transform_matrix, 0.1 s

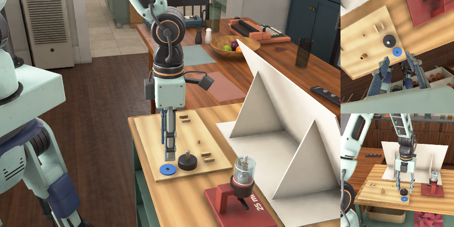R 427 157 88, 0 0 -100, 60 -80 0, 57. Base. Camera 770 -431 566, -43 75 -50, 87 50 1
matrix: 0.803 0.596 -0.002 0.427 0.596 -0.803 0.001 0.157 -0.001 -0.002 -1.000 0.088; gripper: 0.057
base: 0.000 0.000 0.000

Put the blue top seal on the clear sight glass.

matrix: 0.804 0.595 -0.002 0.428 0.595 -0.804 0.002 0.157 -0.001 -0.003 -1.000 0.082
